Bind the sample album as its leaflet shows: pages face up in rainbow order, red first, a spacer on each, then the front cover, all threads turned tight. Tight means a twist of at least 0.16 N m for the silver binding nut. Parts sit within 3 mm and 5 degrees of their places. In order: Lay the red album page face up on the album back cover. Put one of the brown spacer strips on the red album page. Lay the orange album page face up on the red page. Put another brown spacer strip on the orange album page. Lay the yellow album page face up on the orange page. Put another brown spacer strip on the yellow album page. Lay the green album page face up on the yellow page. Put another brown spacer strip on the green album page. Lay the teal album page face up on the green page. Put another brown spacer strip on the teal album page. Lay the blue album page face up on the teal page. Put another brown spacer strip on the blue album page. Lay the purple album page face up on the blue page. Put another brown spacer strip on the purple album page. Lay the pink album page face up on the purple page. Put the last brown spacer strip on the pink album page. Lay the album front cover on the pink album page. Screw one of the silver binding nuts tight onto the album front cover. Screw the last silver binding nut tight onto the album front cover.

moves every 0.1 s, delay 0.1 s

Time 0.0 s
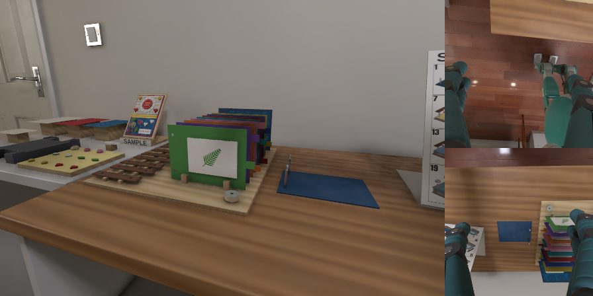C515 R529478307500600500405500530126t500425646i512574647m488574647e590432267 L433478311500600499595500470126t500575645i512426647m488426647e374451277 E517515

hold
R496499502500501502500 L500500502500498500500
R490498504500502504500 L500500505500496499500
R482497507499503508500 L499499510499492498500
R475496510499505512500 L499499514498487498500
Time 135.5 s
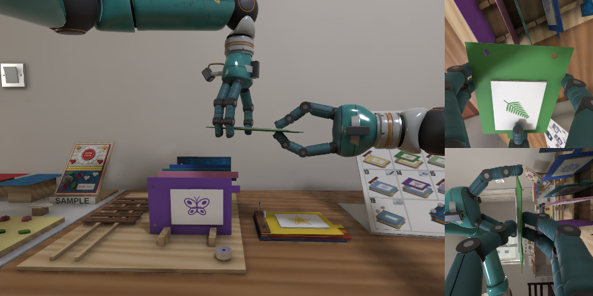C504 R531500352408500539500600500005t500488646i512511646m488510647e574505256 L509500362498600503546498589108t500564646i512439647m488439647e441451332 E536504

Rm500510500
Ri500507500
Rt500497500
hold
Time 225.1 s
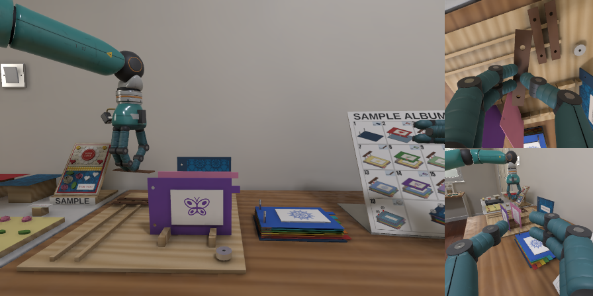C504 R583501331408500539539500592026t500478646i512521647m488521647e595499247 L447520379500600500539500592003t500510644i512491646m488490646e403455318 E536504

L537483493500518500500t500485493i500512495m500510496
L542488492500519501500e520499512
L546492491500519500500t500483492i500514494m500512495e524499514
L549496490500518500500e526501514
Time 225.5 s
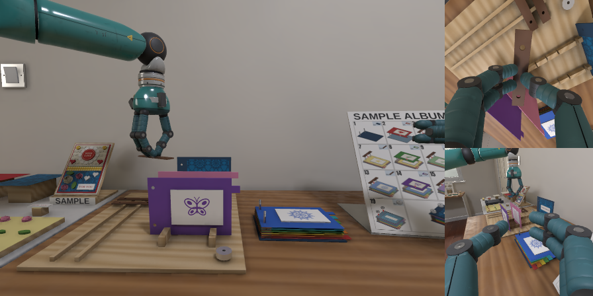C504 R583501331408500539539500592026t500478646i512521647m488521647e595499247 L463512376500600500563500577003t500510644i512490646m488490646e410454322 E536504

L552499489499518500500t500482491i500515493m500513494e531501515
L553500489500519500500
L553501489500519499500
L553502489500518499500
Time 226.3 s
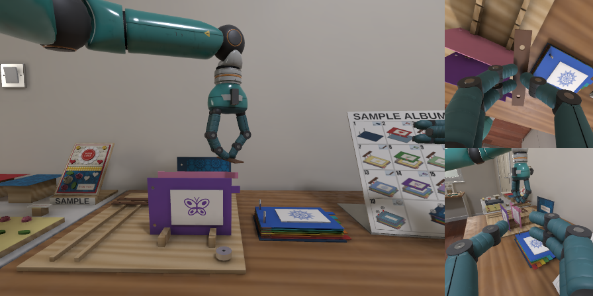C504 R583501331408500539539500592026t500478646i512521647m488521647e595498247 L506513367500600500595500531003t500510645i512490646m488490646e439458333 E536504

L521531496500518499500
L514537498500518499500
L508536499501514500500
L503527500501508500500
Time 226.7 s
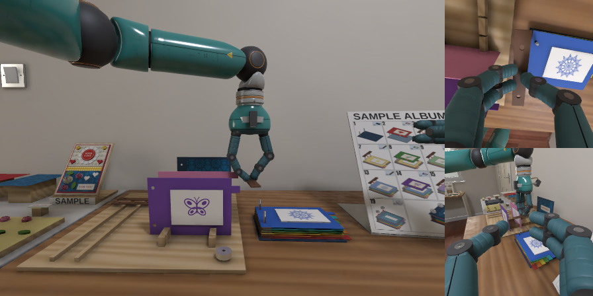C504 R583501331408500539539500592026t500478646i512521647m488521647e595498247 L516527365500600499600500503003t500510645i512490646m488490646e447464335 E536504

L500516500500504499500
L499507500
hold
hold
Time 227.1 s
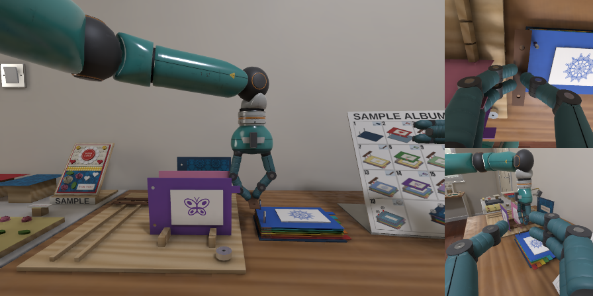C504 R583501331408500539539500592026t500478646i512521647m488521647e595499247 L517535365500600500600500495003t500510645i512490646m488490646e448468335 E536504

L505501499501499501500
L510502499502499502500
L514504499502499502500
L513505499502499502500
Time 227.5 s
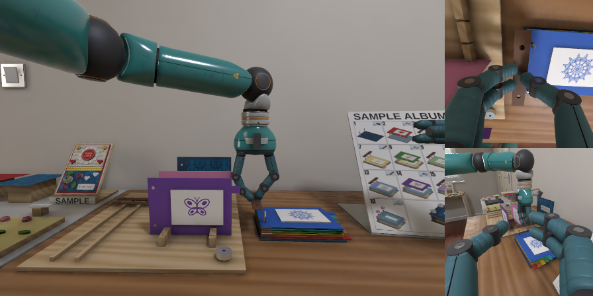C504 R583501331408500539539500592026t500478646i512521647m488521647e595499247 L520535365498600501600502496003t500510645i512490646m488490646e452469335 E536504

L508506499e508499499
L502505499501500500500
L500505499
L500505500
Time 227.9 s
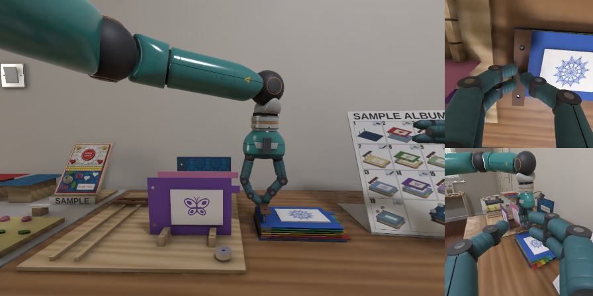C504 R583501331408500539539500592026t500478646i512521647m488521647e595499247 L523537364497600503600503497003t500510645i512490646m488490646e455468335 E536504

L500506500
L500506500
L500505500
L500504500
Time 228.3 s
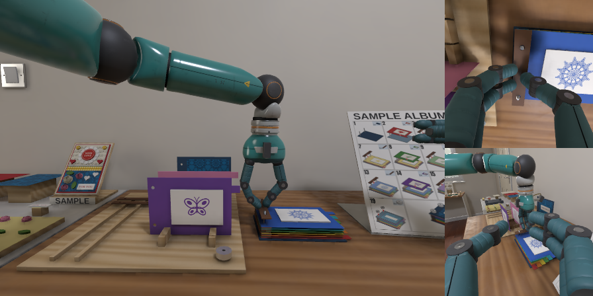C504 R583501331408500539539500592026t500478646i512521647m488521647e595499247 L523540364497600503600503497003t500510645i512490646m488490646e455470335 E536504

L500503500
hold
hold
hold
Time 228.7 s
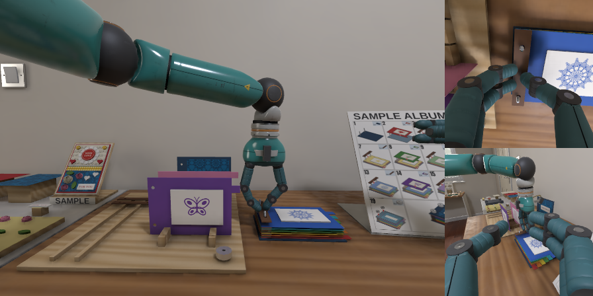C504 R583501331408500539539500592026t500478646i512521647m488521647e595499247 L523541364497600503600503497003t500510645i512490646m488490646e455470335 E536504

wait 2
L500502500
L500504500
L500506500
L500505501
hold
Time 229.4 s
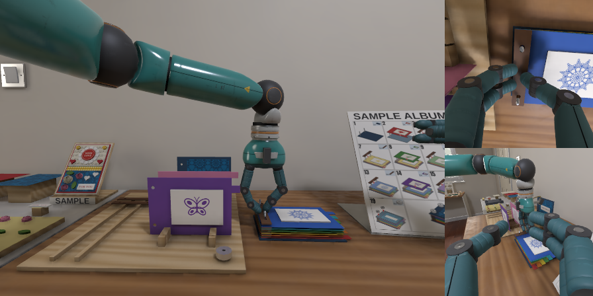C504 R583501331408500539539500592026t500478646i512521647m488521647e595499247 L523543364497600503600503497003t500510645i512490646m488490646e455471335 E536504

L500501500
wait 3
Lt500487493i500511495m500509496
Lt500497498i500502498m500502499
Lt500504501i500496500m500497501
Lt500505501i500495500m500496501
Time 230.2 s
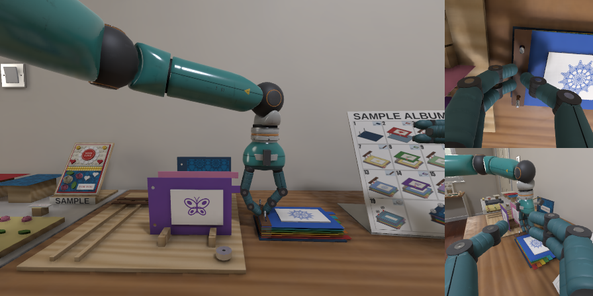C504 R583501331408500539539500592026t500478646i512521647m488521647e595499247 L523543364497600503600503496003t500510645i512490646m488490646e455471335 E536504

Lt500506501m500495501
L500499500t500503500m500497500
L500493500t500501500m500499500
L500485500
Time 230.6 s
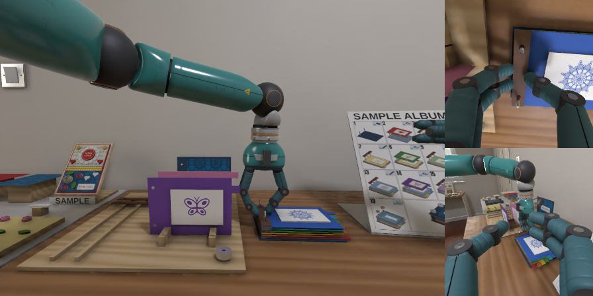C504 R583501331408500539539500592026t500478646i512521647m488521647e595499247 L523543364497600503600503497013t500516645i512486646m488486647e455471335 E536504

L500475500500496500500
L500469499500492500500
L499470499499488500500
L498474499499484500500
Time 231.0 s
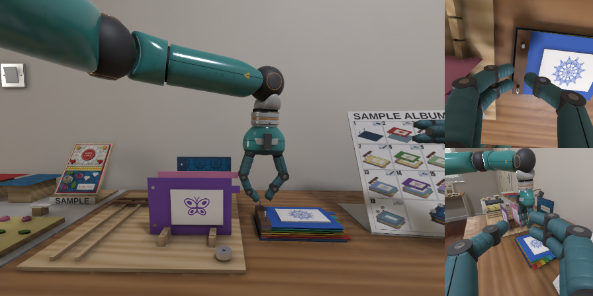C504 R583501331408500539539500592026t500478646i512521647m488521647e595499247 L523533364497600503600503502013t500516645i512485646m488485647e454467335 E536504

L496477499500482499500
L494479498500482499500
L492481497500482500500
L490483496500482500500
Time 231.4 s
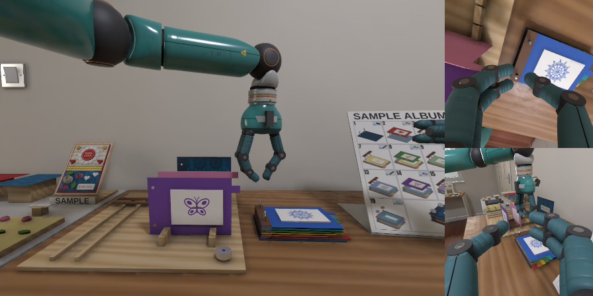C504 R583501331408500539539500592026t500478646i512521647m488521647e595499247 L521523364498600502596502528013t500516645i512485646m488485647e452462335 E536504

L487485496499482500500
L484487495499482499500
L482489494500482499500
L480491493500483500500
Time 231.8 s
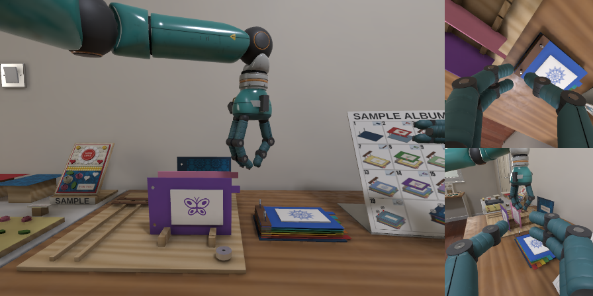C504 R583501331408499539539500592026t500478646i512521647m488521647e595499247 L515516362498600501585501553013t500516645i512485646m488485647e446459334 E536504

L478493493500483500500
L476495492500482500500e475493495
L473498491499482500500e473491492
R499500501 L472499491499482500500e472494492
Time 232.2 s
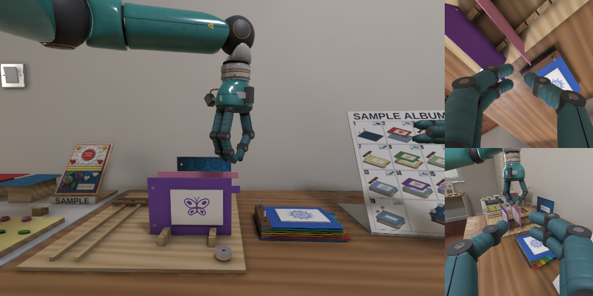C504 R583501331408499539539500592026t500478646i512521647m488521647e595498247 L506513358498600502567500574013t500516645i512485646m488485647e436456332 E536504

R494501503 L472500491500482500500
R485499506 L473499492500482499500
R474500510 L473500491499482499500
R465499515 L472500491499482500500
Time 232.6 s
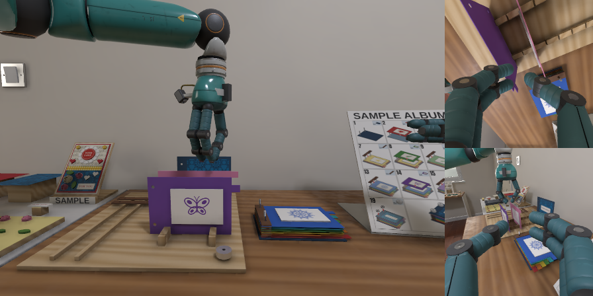C504 R578501333408500539539500592026t500478646i512521647m488521647e592502247 L492512354499600501541500591013t500516645i512485646m488485647e420453327 E536504

R460500517 L472500491500482500500
R460500517 L473501491500483500500
R461499516e484506506 L477503492500484500500
R463500515e485504506 L482506494500485500500
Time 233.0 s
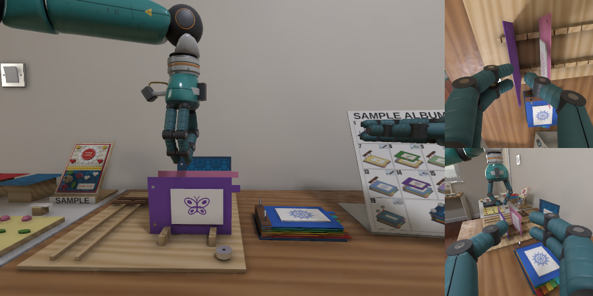C504 R563500340408500539539500592026t500478646i512521647m488521647e586506250 L481512350499600501519499598013t500516645i512485646m488485647e412452322 E536504

R471500512e487502506 L490510497499489500500
R481500508e491502505 L497512500499495500500
R491500504 L500507501
hold
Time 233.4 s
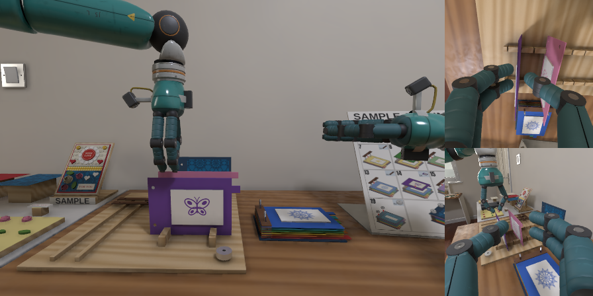C504 R550501345408500539539500592026t500478646i512521647m488521647e580508252 L476517349499600500502500600013t500516645i512485646m488485647e407453320 E536504

hold
R501500500 L500500500
L500501500
L500506499
L501511498
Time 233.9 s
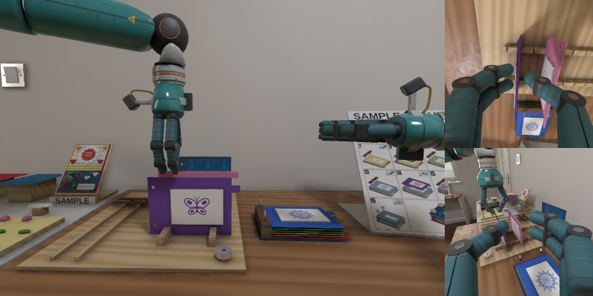C504 R550501345408500539539500592026t500478646i512521647m488521647e580508252 L476517349499600500502500600013t500516645i512485646m488485647e407452320 E536504

L501513499
L500512500
L499507500
L500502500
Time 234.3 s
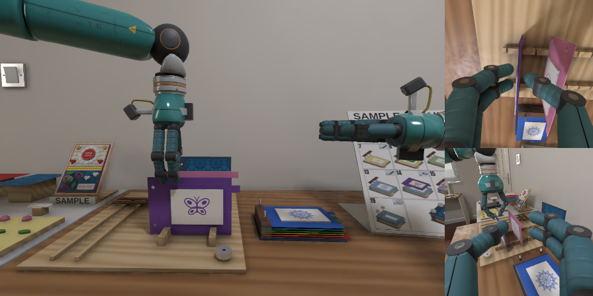C504 R550501345408500539539500592026t500478646i512521647m488521647e580508252 L477522348499600500503500600013t500516645i512485646m488485647e408454320 E536504

hold
hold
Lt500495500i500504500m500505500
hold
Lt500495500i500504500m500505500
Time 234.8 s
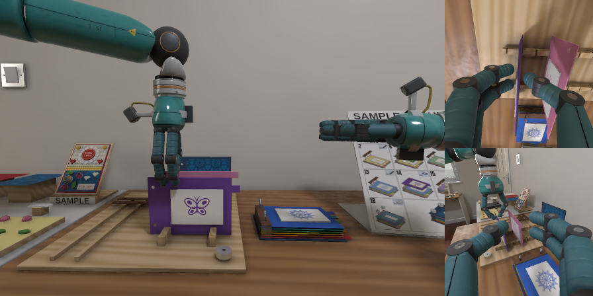C504 R550501345408500539539500592026t500478646i512521647m488521647e580508252 L477523348499600500503500600009t500513645i512487646m488488647e408454320 E536504

Lt500495500i500504500m500505500
Lt500495500i500504500m500505500
Lt500495500i500504500m500505500
L500496500t500501500i500505500m500501500
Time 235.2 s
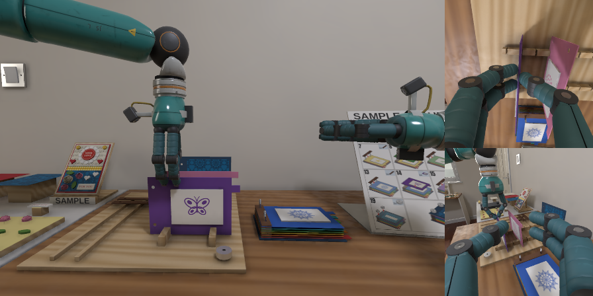C504 R550501345408500539539500592026t500478646i512521647m488521647e580508252 L477522348499600500503500600000t500508646i512491647m488492647e408454320 E536504

L500490500t500497498i500502499m500503498
L500481500t500492496i500504498m500507497
L500471500t500486493i500506496m500510495
L500461499t500486493i500508496m500510495
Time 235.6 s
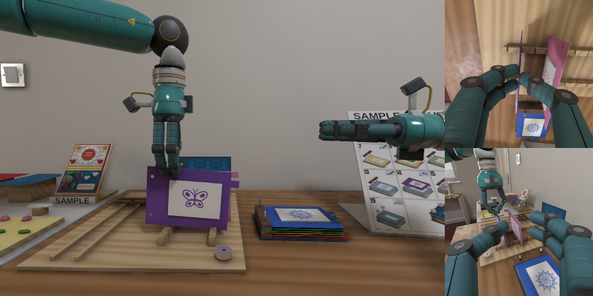C504 R550501345408500539539500592026t500478646i512521647m488521647e580508252 L477516348499600500503500600000t500508645i512493646m488493647e407453320 E536504

L500452499500500499500t500487494
L500448499
L500448499499502500500m500510496e507487500
L508457502499505501500e516489506
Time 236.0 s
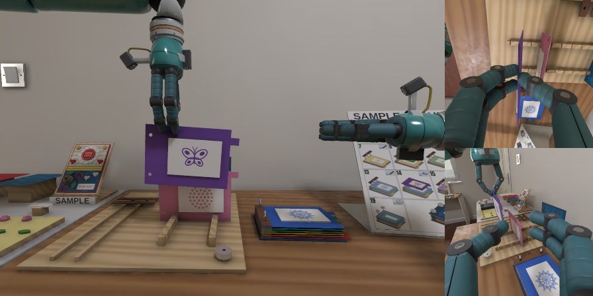C504 R550501345408500539539500592026t500478646i512521647m488521647e580508252 L477495348500600500503500600000t500507645i512493646m488493646e407449319 E536504

L521473508499509501500
L534488513498513501500
L545497518498514500500
R497500501 L549502519499514500500
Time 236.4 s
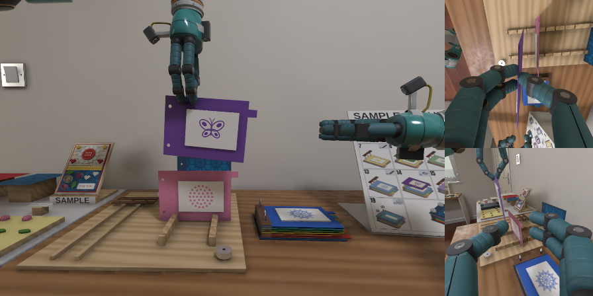C504 R550500345408500539539500592026t500478646i512521647m488521647e580508252 L488484352499600498518502598000t500507645i512493646m488493647e418446324 E536504

R492500503 L549503518499514500500
R484500507 L540502515499512500500
R475500511 L527502511500508500500
R469499512 L515501507501504499500
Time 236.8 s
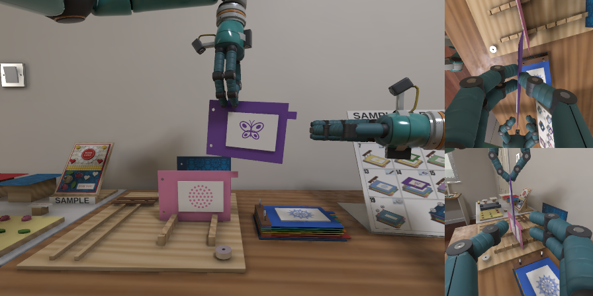C504 R543501348408500539539500592026t500478646i512521647m488521647e576507254 L507485360498600496537505593000t500507645i512493646m488493647e443447331 E536504

R470499512
R476500510 L501500500
R483500507 L500500500500500500500
R490500504 L500500500
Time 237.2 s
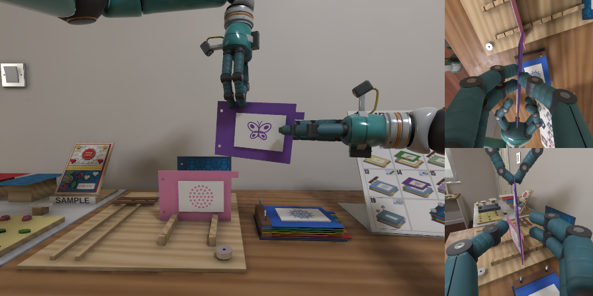C504 R532500353408500539539500592026t500478646i512521647m488521647e571506257 L509485361499600496538504592000t500507645i512493646m488493647e445447331 E536504

hold
hold
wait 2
Rt500505500i500496500m500496500
Rt500506500i500495500m500495500
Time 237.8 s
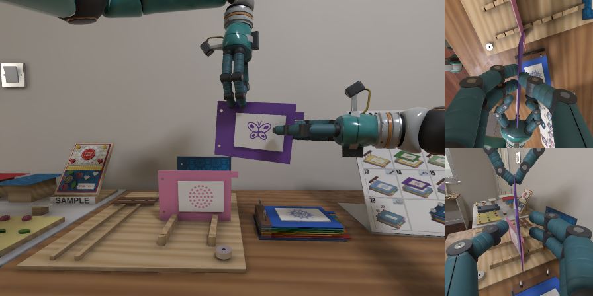C504 R531500353408500539539500592026t500478646i512521647m488521647e570506257 L509485361499600496538504592000t500507645i512493646m488493647e445447331 E536504

Rt500506500i500495500m500495500
Rt500506500i500495500m500495500
Rt500506500i500495500m500495500
Rt500506500i500495500m500495500
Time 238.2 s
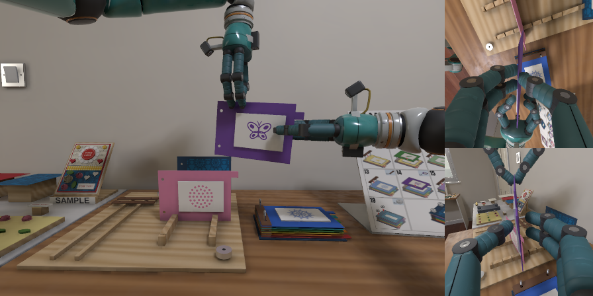C504 R531500353408500539539500592013t500485646i512516647m488516647e570506257 L509485361499600496538504592000t500507645i512493646m488493647e445447331 E536504

Rt500506500i500495500m500495500
Rt500506500i500495500m500495500
Rt500502500i500495500m500495500
Rt500502499i500499499m500498499
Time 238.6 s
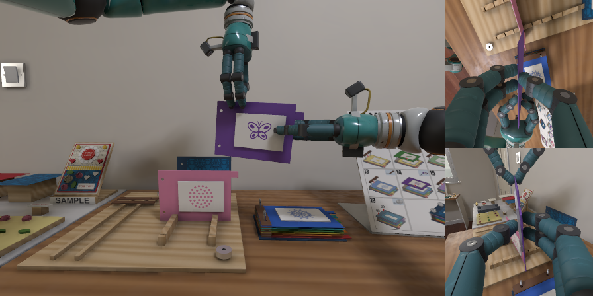C504 R531500353408500539539500592001t500491647i512510647m488511647e570506257 L509485361498600496538504592000t500507645i512493646m488494647e444447331 E536504

Rt500507497i500496498m500495498
Rt500512494i500493497m500493496
Rt500515493i500490496m500490496
hold
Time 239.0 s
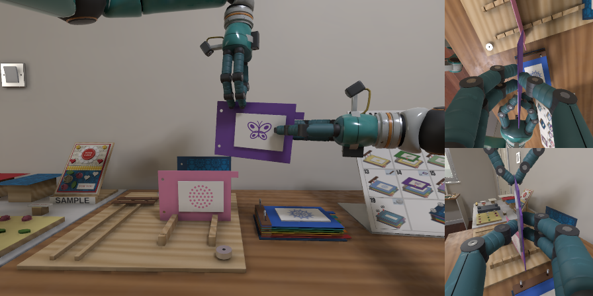C504 R531500353408500539539500592000t500493646i512509647m488510647e570506257 L509485361499600496538504592000t500507645i512493646m488494647e444447331 E536504

Rm500490496
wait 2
Lt500494498i500504499m500505498
Lt500499500i500501500m500501500
Lt500501500i500499500m500498500
Lt500502500i500497500m500497500
Lt500504499i500496499m500496499
Lt500509500i500492500m500492500
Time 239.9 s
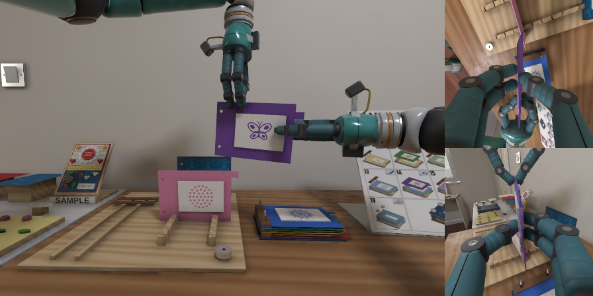C504 R531500353408500539539500592000t500493646i512509647m488510647e570506257 L509485361499600496538504592001t500509646i512490647m488492647e445447331 E536504

Lt500516500i500484500m500484500
Lt500522500i500478500m500478500
Lt500525500i500474500m500474500
Lt500527500i500472500m500473500
